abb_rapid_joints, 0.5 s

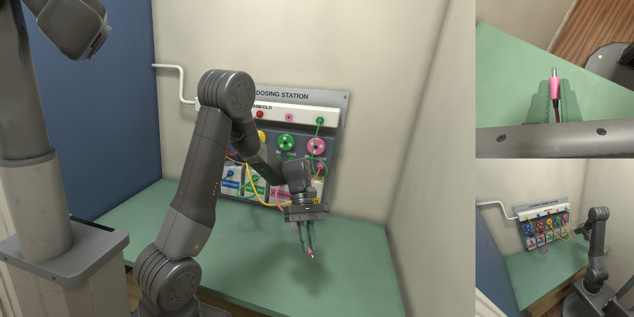R joints 24 30 100 -30 76 140, 323 -296 168, -52 -31 -79, -51 86 0, 11. Torso joints 416. Base. Camera -345 -300 663, 89 31 -35, 34 -94 4
MoveAbsJ [23.6,30.4,100.0,-30.4,75.9,140.4], vmax, fine, tool0;
g_MoveTo 11.4;
Set_torso [416.1];
Set_base [0.0,0.0,0.0];

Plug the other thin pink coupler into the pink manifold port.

MoveAbsJ [11.1,17.0,98.2,-36.6,73.7,110.1], vmax, fine, tool0;
g_MoveTo 0.0;
Set_base [-0.1,0.0,0.0];
